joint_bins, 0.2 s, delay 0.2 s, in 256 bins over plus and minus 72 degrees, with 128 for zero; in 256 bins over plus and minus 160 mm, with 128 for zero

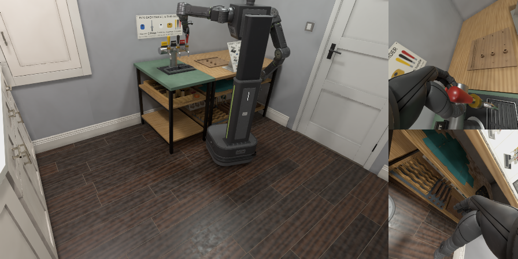R joints -40 13 0 83 -1 -11 1, 163 -299 660, -7 -19 -98, 99 13 -10, 81, tips 13 -10 103, 18 89 104, 3 90 105, -11 90 102, -24 88 86. L joints 99 65 -114 88 99 -39 -8, 573 347 1078, -2 2 -100, -88 47 3, 37, tips 13 -14 104, 20 -64 105, 5 -64 105, -8 -34 55, -19 -34 48. Torso joints 865. Base. Camera -1683 953 1515, 80 -26 -55, -28 -96 5

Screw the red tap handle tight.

128 128 128 128 128 128 128 255 128 128 128 128 128 128 128 128 128 128 128 128 128 128 128 125 121 131 131 110 102 177 119 128 128 128 128 128 128 128 128 128 128 128 128 128 128 129 128 128 128 128
